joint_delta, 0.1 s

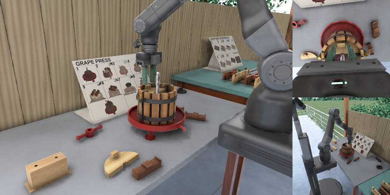R joints -22 35 94 0 51 -158, 508 113 201, 0 0 -100, 0 -100 0, 34. Torso joints 491. Base. Camera -105 741 440, 67 -67 -34, -70 -71 2

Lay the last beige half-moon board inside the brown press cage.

R495457478500566505500 B500500500
